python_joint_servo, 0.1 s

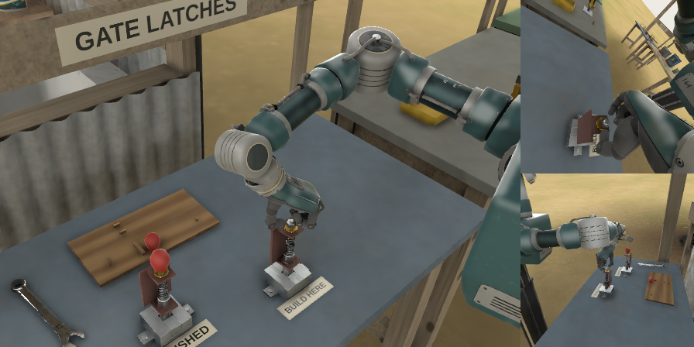R joints 99 6 -104 88 119 -109 -149, 416 33 159, -1 0 -100, -65 -76 0, 18, tips 17 24 106, 17 70 108, 6 43 74, -10 40 66, -22 39 59. Torso joints 724. Base. Camera 103 683 837, 41 -68 -61, -84 -55 5
arm.servo_j([1.727, 0.108, -1.818, 1.540, 2.072, -1.906, -2.596])
arm.gripper.move(0.018)
arm.move_thumb(0.017, 0.024, 0.106)
arm.move_index(0.017, 0.070, 0.108)
arm.move_middle(0.006, 0.043, 0.074)
arm.move_ring(-0.010, 0.040, 0.066)
arm.move_little(-0.022, 0.039, 0.059)
torso.move(0.724)
base.move(0.000, 0.000, 0.000)

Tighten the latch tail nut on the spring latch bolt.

arm.servo_j([1.733, 0.083, -1.820, 1.585, 1.973, -1.945, -2.755])
arm.move_thumb(0.017, 0.024, 0.107)
arm.move_index(0.017, 0.070, 0.107)
arm.move_middle(0.006, 0.043, 0.073)
arm.move_little(-0.021, 0.039, 0.059)
